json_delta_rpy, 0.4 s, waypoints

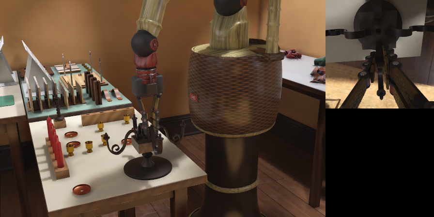R 508 243 924, -2 0 -100, -100 9 2, 13. Base. Camera 958 1289 1378, -41 -86 -32, -90 44 -3

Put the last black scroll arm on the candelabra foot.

{"arm": {"position": {"x": -0.1, "y": -0.8, "z": -17.9}, "rotation": {"roll": -0.2, "pitch": 0.0, "yaw": 0.0}, "grip": 0.00}, "base": {"forward": -0.1, "left": 0.0, "turn_left": 0.0}}
